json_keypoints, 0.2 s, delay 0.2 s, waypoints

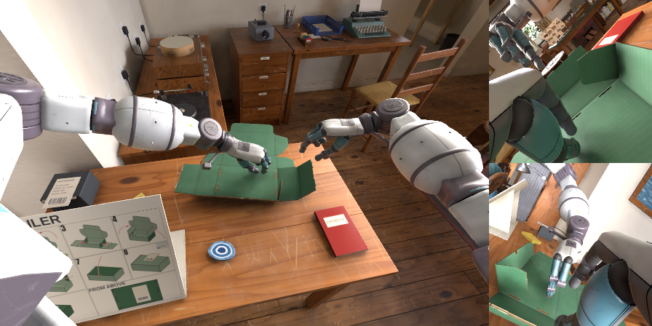R 745 81 913, -25 42 -87, -34 80 49, 28, tips 22 24 153, 22 91 155, 9 54 92. L 672 237 808, 29 -22 -93, -33 89 -31, 0, tips 19 -44 153, 24 -71 155, 8 -55 93. Base. Head 29 48. Camera 181 34 1440, 58 32 -75, 48 -88 0
{"right": {"points": [775.3, 30.5, 1017.4, 753.3, 61.8, 901.1, 736.9, 100.4, 924.6], "thumb": [21.8, 24.4, 152.9], "index": [22.0, 91.5, 154.6], "middle": [8.7, 54.3, 92.5]}, "left": {"points": [636.9, 263.2, 919.9, 668.3, 245.7, 805.0, 674.8, 227.8, 811.2], "thumb": [19.5, -44.2, 153.0], "index": [24.2, -71.4, 154.9], "middle": [8.2, -54.6, 93.1]}, "base": [0.0, 0.0, 0.000], "head": [0.498, 0.846]}

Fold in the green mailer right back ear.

{"right": {"points": [827.6, 86.4, 994.6, 801.3, 110.6, 877.6, 785.7, 150.9, 899.4], "thumb": [21.5, 24.2, 152.9], "index": [21.9, 91.4, 154.4], "middle": [8.6, 54.1, 92.4]}, "left": {"points": [637.9, 264.4, 904.2, 664.3, 250.5, 786.9, 675.1, 221.5, 797.3], "thumb": [27.5, -30.6, 156.6], "index": [24.2, -71.3, 154.8], "middle": [8.2, -54.7, 93.3]}, "base": [0.0, 0.1, 0.001], "head": [0.496, 0.844]}
